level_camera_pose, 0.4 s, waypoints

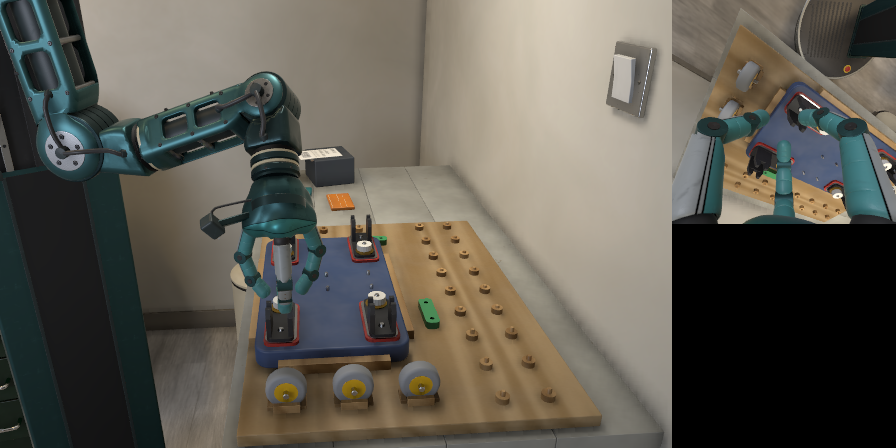R -75 382 666, 0 100 1, -15 -1 99, 40, tips 0 -28 152, 24 14 152, -24 14 152. Base. Camera 1323, -1 40 92, 100 1 0
R481596416500600501485499599040t500500500i500500500m500500500 B500500500

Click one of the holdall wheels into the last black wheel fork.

R484603399500600500542500591040m500500499
